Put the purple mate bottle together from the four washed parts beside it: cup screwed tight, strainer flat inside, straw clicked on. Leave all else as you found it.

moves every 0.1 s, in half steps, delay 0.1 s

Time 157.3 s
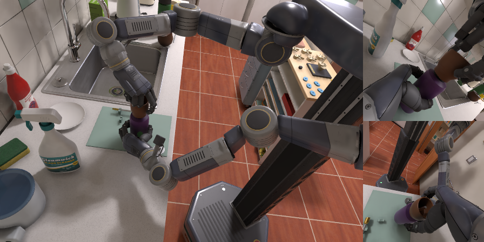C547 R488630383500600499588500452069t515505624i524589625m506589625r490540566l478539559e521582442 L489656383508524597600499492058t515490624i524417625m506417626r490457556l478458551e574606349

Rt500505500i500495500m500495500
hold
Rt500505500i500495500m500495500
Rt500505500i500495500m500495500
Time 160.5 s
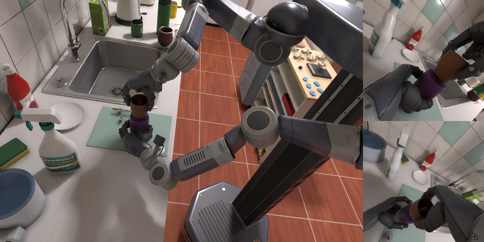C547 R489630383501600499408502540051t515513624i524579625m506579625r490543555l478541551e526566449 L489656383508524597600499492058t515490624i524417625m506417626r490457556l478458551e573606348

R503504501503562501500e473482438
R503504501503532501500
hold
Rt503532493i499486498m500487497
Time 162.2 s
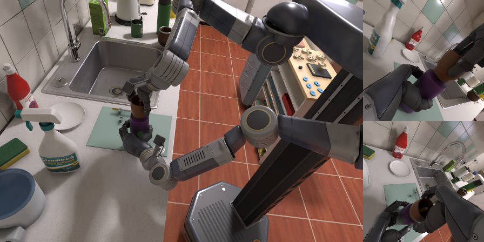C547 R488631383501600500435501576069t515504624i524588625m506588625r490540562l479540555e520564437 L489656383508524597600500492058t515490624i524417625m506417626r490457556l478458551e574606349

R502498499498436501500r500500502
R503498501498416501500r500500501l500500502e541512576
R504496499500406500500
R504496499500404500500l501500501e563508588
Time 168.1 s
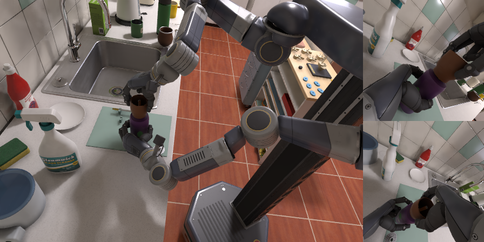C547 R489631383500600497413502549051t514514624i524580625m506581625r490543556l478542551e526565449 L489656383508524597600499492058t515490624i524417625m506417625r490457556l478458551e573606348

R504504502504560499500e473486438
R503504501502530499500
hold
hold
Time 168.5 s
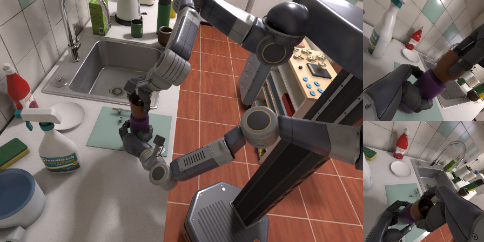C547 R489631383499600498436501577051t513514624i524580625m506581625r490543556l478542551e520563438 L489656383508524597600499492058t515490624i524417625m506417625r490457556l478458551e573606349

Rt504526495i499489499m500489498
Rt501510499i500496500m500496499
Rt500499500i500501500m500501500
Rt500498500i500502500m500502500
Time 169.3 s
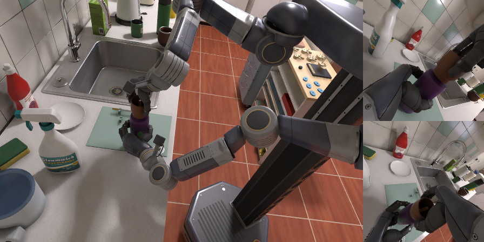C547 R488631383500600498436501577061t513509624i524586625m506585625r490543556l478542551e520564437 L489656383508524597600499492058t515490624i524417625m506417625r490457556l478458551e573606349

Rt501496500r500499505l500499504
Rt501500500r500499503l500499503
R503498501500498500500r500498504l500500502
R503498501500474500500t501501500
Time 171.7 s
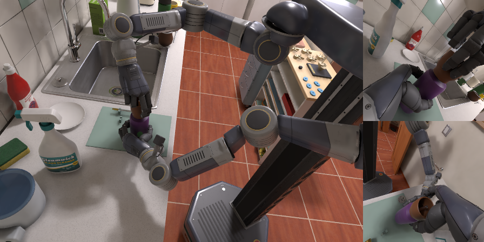C547 R488631383500600501559500420069t515505624i524589625m506589625r490540566l479539560e528583454 L489656383508524597600499492058t515490624i524417625m506417625r490457556l478458551e573606348

R504498499500430500500
R503498501500460500500
R503498501501486502500
hold
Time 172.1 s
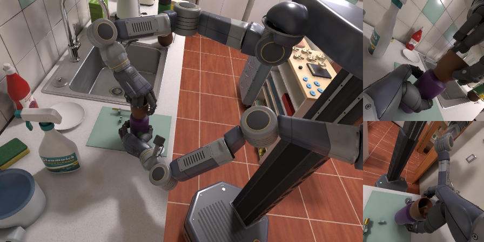C547 R488631383500600500587500451069t515505624i524589625m506589625r490540566l479539560e521582442 L489656382508524597600499492058t515490624i524417625m506417625r490457556l478458551e574606349

hold
Rt500505500i499496500m500496500
Ri499495500m500495500
Rt500505500i500495500m500495500
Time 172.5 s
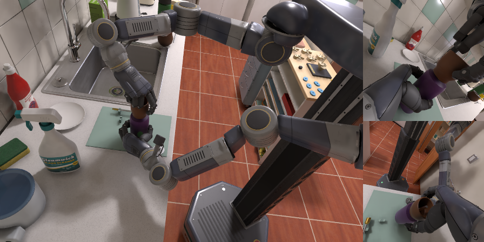C547 R489631383499600500587501452064t515507624i524586625m506587625r490540566l479539560e521582442 L489656383508524597600499492058t515490624i524417625m506417625r490457556l478458551e574606349

Rt500505500i500495500m500495500
Rt500505500i500495500m500495500
Rt500504500i499500500m500495500
Rt500504500i500498500m500498500
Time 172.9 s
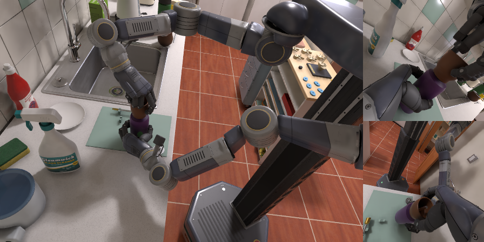C547 R489631383499600500587501451055t515512624i524582625m506582625r490540566l479539560e521582442 L489656383508524597600499492058t515490624i524417625m506417625r490457556l478458551e574606349

Rt501516498i500492499m500493499r500500498l500501498
Rt502527495i499486498m500488497r500500497l500500497
Rt502530494i499484498m500485497r500500497l501500497
R503498498500504500500t502530493i498483498m500484496r500500497l501500497
R504498499500530500500r500500497e508500519
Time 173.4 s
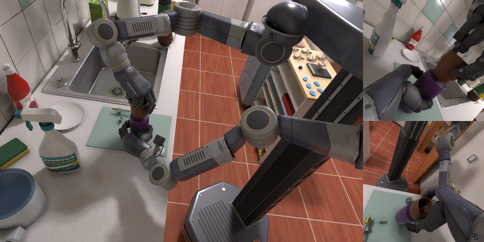C547 R488631383499600500587501451051t515514624i524581625m506581625r490540563l479539557e521582442 L489656383508524597600499492058t515490624i524417625m506417625r490457556l478458551e574606349

R503500501500558500500t503530493r500500497l500500498
R503500501500578500500r500500497l500500498e538512561
R503502501500592500500e549506570
R503502501500598500500t503530493m499484496r500501498l500501498
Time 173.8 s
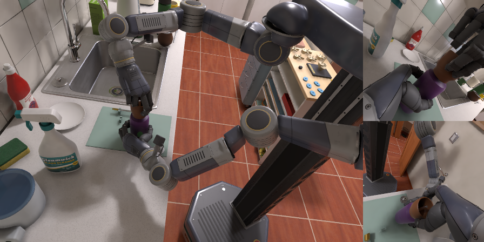C547 R489631383500600501556501417051t515515624i524581625m507581625r490540559l479539554e526583451 L489656383508524597600499492058t515490624i524417625m506417625r490457556l478458551e574606349

R502502499501600502500e562498567
R502504499501600502500e557478556
R502504499498596501500r499501499l500501499
R502504499498586501500e534438525
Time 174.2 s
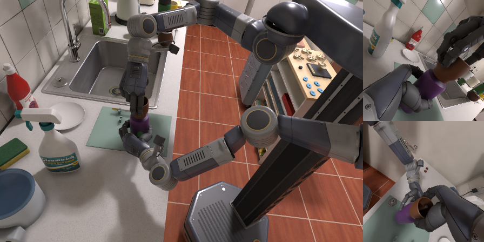C547 R489631383501600501484502401051t516514624i524581625m506580625r491541558l479540552e539580466 L489656383508524597600499492058t515490624i524417625m506417625r490457556l478458551e573606348

R502504499501576502500
R502504499501570502500r500501499l500501499e508416494
R502504499500568500500e501446490
R502504499500566500500e490500492
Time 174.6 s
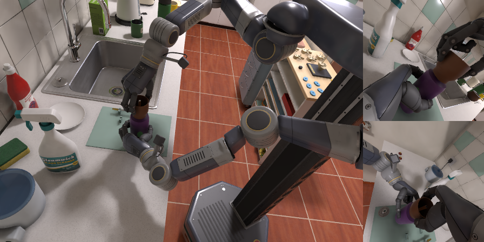C547 R489631383501600501433501426051t516514624i524580625m506580625r490542556l478542551e544565469 L489656383508524597600499492058t515490624i524417625m506417625r490457556l478458551e573606348

R500504500501568502500e478520488
R500504500501576502500
R500504500503582501500
R500504500503588501500e439498442
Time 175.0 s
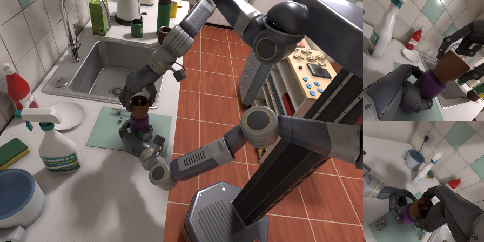C547 R489631383501600499404501471051t515514624i524580625m506580625r490542556l478542551e540564466 L489656383508524597600499492058t514490624i524417625m506417625r490457556l478458551e573606348

R500504500503596501500e432494423
R500504500503600501500 Lt503469494m500517496
R500504500503598501500e438514414
R501502502503578501500
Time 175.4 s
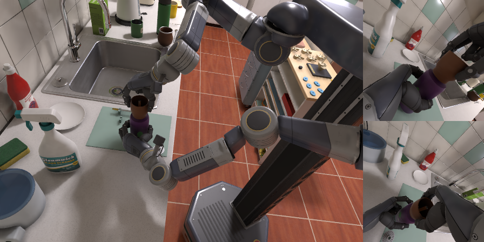C547 R489631383501600499409501541051t514513624i523579625m506580625r490542556l478542551e527564451 L489656383508524597600499492058t515490624i524417625m506417625r490457556l478458551e573606348

R503502501503552501500
R504502502502528499500
Rt510532493i498486498r500501500
hold
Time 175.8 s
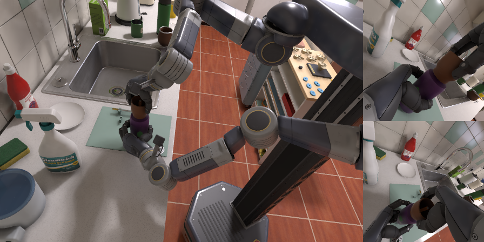C547 R488631383501600498426501568051t508513624i524578625m507580625r490542556l478542551e521567441 L489656383509524597600499491058t515490624i524417625m507417625r490457556l478458551e573606348

Rt513532493
Rt513535491i498485497m499483496
R503506501t514543487i497481496m499479495
R503510501t514544486i497480496m499479494
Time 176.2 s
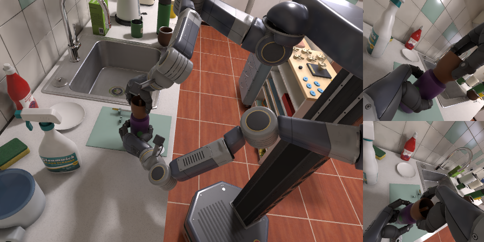C547 R488631383501600499426501567051t510513624i524578625m507580625r490543556l478542551e521567441 L489656383509524597600499491058t514490624i524417625m507417625r490457556l478458551e573606348

R504510502502510499500e495502489
R502508503502518499500t514545486
R502508503502520499500
R502510503502518499500t516545485m498479494e493494483
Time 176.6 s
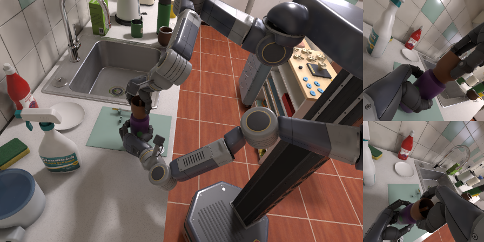C547 R488631383500600499432501573050t509514624i525577625m507580625r490543556l478542551e520567439 L489656383510524597600499490058t514489624i524417626m506416625r490457556l478458551e573606348

R504508502502514499500 Lt505469494i498517498
Rt519545485
hold
hold
R504504502502498499500t513529494i497488498m498487497 Lt503481498i499511499m500511498
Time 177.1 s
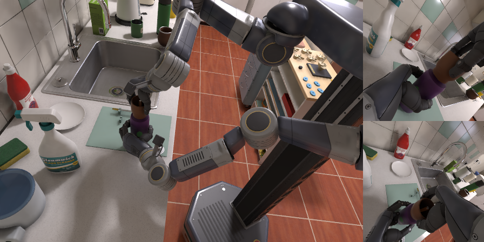C547 R488631383500600499434501576050t509514624i525577625m507580625r490543556l478542551e520565437 L489656383510524596599499490058t514489624i524417626m507416626r490457556l478458551e573606348

R504502502502490499500t502505500i500498500m500498500 Lt501497500i500502500m500502500
R504500502502488499500t499499500i500501500m500501500 Lt500501500i500499500m500499500
R504498502502490499500t498498500i500502500m500503500 Lt500502500i500497500m500497500
Rt499498499i500504500m500504500 Lt500502500i500496500m500496500
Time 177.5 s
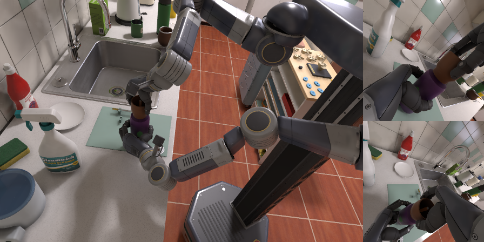C547 R488631383500600499428501570054t510511624i525579625m507581625r490543556l478542551e521564439 L489656383509524597600499491063t514493624i524415626m507415626r490457556l478458551e573606348

R503498501500498500500t500494499i500506500m500506500r500499501l500499501 Lt500506500i500494500m500494500r500501501l500501501
Rt503489499i499512500m500510500r500500503 Lt500514500i500487500m500487500r500501502l500501504
R503498498t504493500i499508500m499506500r500499504l501498505 Lt501511500i500490500m500491499r500502506l500501503
Rt504498501i499503500m499501500r500497504l501499503 Lt501505500i500495499r500501504l501501505
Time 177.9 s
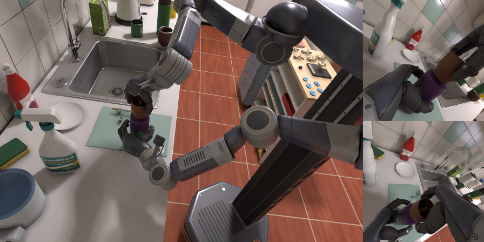C547 R488631383500600499427501568068t510504623i525586625m507588625r490542557l478541551e521564440 L489656382508524597600500492078t514500624i524407626m507407626r490458557l478459553e573606349

Rt503502501r500498504l501499506 Ll501501504
R503496498500502500500r500498504 L503496498r500502503l501501504
R503478498500510500500t501502500r500500502l500499504 L502494482t500499500r500502503l500500502
R504458499500518500500r500500502 L500490461r500501503
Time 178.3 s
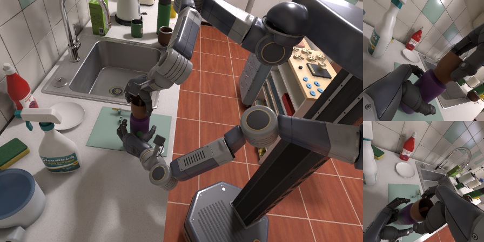C547 R488631383500600499427501569072t515503624i524590625m506590625r490540563l479539558e521564440 L489656382508524597600500492088t515505624i524402625m507402625r490460562l479461558e573606349

R513450506500526500500 L499484445l500500501
R523460513500530500500r500500502 L498482436r500499501
R541504525500524500500 L497482435r500499501
R557550534500518500500e505518518 L497482435r500499501
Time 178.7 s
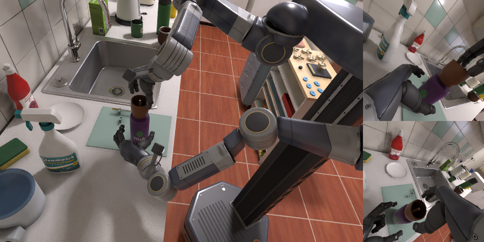C547 R491622384500600499441501581070t515504624i524590625m506590625r490540565l478539560e521561438 L488653372508524597600500492088t515504624i524402625m507402625r490461565l478461560e571605345

R562574535500516500500e506500513 L497482435499500503500
R561580527500514500500e501492497 L497482435
R554584505502516499500e484512470 L499482433
R542584477502518499500e471542452 L499480433
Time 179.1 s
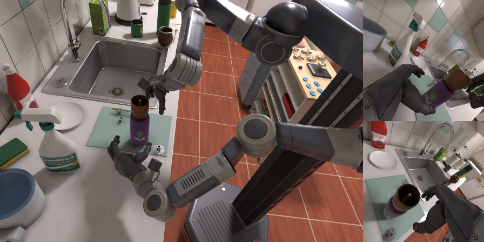C547 R503637392500600499452501588070t515504624i524590625m506590625r490540566l478539560e522562441 L486650357507525597600501492088t515504624i524402625m507402625r490460566l478461560e568605338

R522576447500518500500e465560427 L496482433
R507564428501516502500 L495484436
R503550428501514502500 L498484443
R502538441500510500500 L502486456
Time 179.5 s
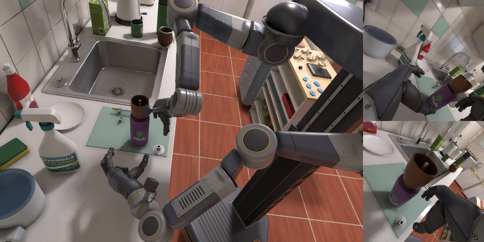C547 R508654382500600500464500593070t515504624i524590625m506590625r490540566l478539560e515574426 L485646343508525597600501492088t515504624i524402625m507402625r490460566l478461560e565604329

R502520467 L502490477
R503504491498502501500
L504498502
hold
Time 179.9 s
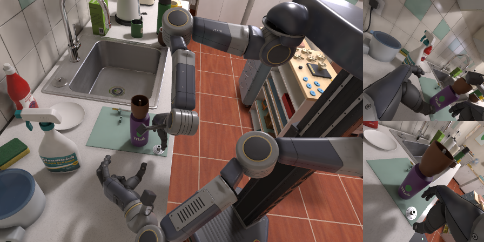C547 R508659374499600500469500595070t515504624i524590625m506590625r490540566l478539560e514579418 L485645336508525597600501492088t515504624i524402625m507402625r490460566l478461560e564603324

hold
hold
R502498499
R500498500
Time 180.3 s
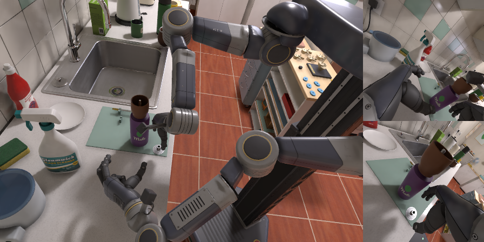C547 R508659374499600499469500595070t515504624i524590625m506590625r490540566l478539560e514579418 L485645337508525597600501492088t515504624i524402625m507402625r490460566l478461560e564603324

hold
R502498499
hold
hold
R504518499502500499500t500510500i500492500m500492500
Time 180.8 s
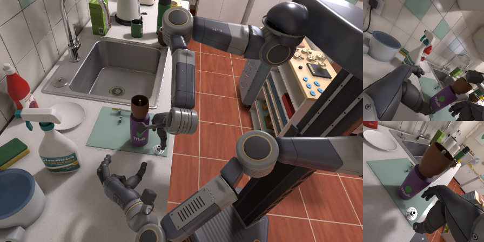C547 R508659374499600499469500595070t515504624i524590625m506590625r490540566l478539560e514579418 L485645337508525597600501492088t515504624i524402625m507402625r490460566l478461560e564603325

R504538499t500513500i500488500m500488500
R503552498t500513500i500488500m500488500e500526486
R503554498500498500500t500511500i500489500m500489500e501526483
R503540498t500505500i500497500m500497500r500501499e501522487
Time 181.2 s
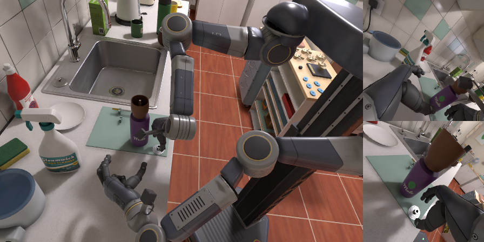C547 R508667374500600500469500595047t515516624i524578626m506578625r490540566l478539560e514583416 L485645337508525597600501492088t515504624i524402625m507402625r490460566l478461560e564603324

R504522499t500499500i500497500m500498500r500501500
R503508501t500499500i500498500m500499500
Rt501511498i499492499m500493499r500500499l500500499
Rt500502500i500498500m500498500r499500500l501500500
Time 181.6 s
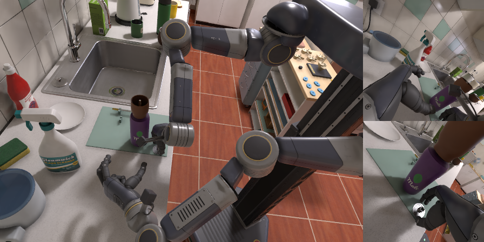C547 R508673374500600500468500595039t515519624i524573626m506573625r490541566l478539560e514587415 L485645337508525597600501492088t515504624i524402625m507402625r490460566l478461560e564603325

Rt500507499i500496499m500497499l501500499
Rt499497501i500502500m500501501r500500501l500500501
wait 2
R503498501
hold
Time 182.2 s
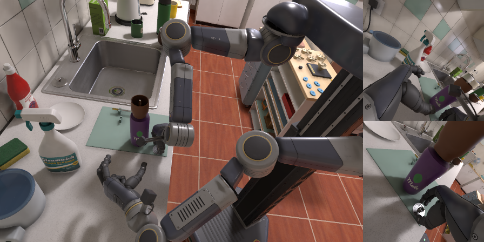C547 R508673374500600500468500595032t515523624i523570625m506571626r490540566l478539560e514587415 L485645337508525597600501492088t515504624i524402625m507402625r490460566l478461560e564603324

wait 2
Rt500506500i500496500m500494500
hold
Rt500505500i500496500m500494500
Rt500504500i500496500m500494500
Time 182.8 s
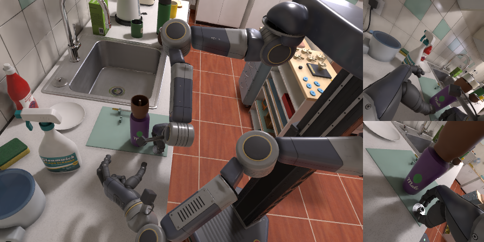C547 R508673374500600500468500595023t515528624i523567625m506565626r490540566l478539560e514587415 L485645337508525597600501492088t515504624i524402625m507402625r490460566l478461560e564603324

Rt500504500i500496500m500494500
Rt500504500i500496500m500494499
Rt500504500i500496500m500494499
Rt500505500i500496500m500495500
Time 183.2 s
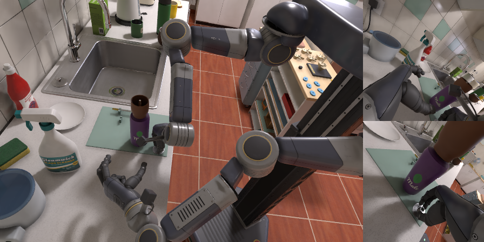C547 R508673374500600500468500595012t515532624i523562625m506558625r490540566l478539560e514587415 L485645337508525597600501492088t515504624i524402625m507402625r490460566l478461560e564603324

Rt500501500i500496500m500501500
Rt500499500i500496500m500501500
Ri500495500
Rt500506498i500499499m500497499l501500499
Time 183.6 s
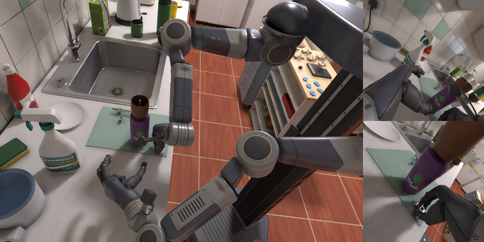C547 R508673374500600500468500595010t515533625i524558626m506558625r490540566l478539560e514587415 L485645337508525597600501492088t515504624i524402625m507402625r490460566l478461560e564603324

Rt501512497i500499499m500495498r500500498l501501498
Rt501509498m500497499r500500497l501500497
Rt501508498i499497499m500496498r500500497
Rt500509498i499496499m500495498r500500497l500500497
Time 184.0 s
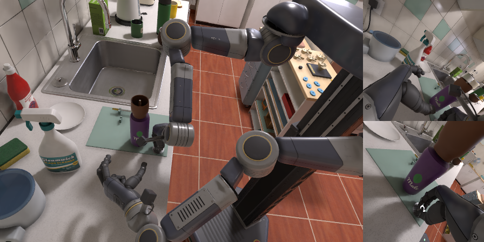C547 R508673374500600500468500595006t515536624i524558625m506557625r490540564l479539558e514587415 L485645337508525597600501492088t515504624i524402625m507402625r490460566l478461560e564603324

Rt500509497r500500497
Rr500500497l501501498
Ri499496498r500500497l501501498
Rl500501498e501508502
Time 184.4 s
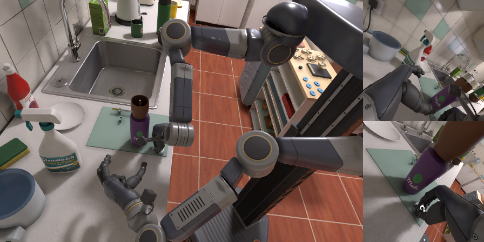C547 R508673374500600500468500595006t515536624i524558625m507557625r490540560l479540555e514587415 L485645337508525597600501492088t515504624i524402625m507402625r490460566l478461560e564603324

Rr500501497l500500498e504522509
Re507536514
R504490499500496500500t501509497m499494497l500501498 L505498504
R507472500500488500500 L504502514
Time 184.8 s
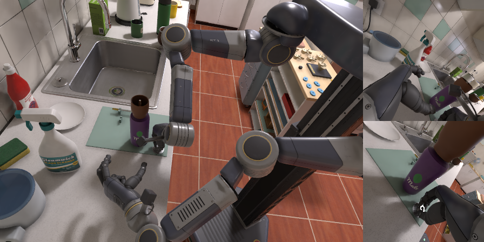C547 R508673374500600500468500595006t515536624i524558625m507557625r490541557l479540552e515591417 L485645337508525597600501492088t515504624i524402625m507402625r490460566l478461560e564603325

R512452499500478500500t501510497i499495499r499501499e496464508 L506504523
R518438498500470500500e496454508 L507506529
R527432497500466500500r500501499e497448509 L508506533
R531430496500464500500t500511497i499495498r500501499 L506506534
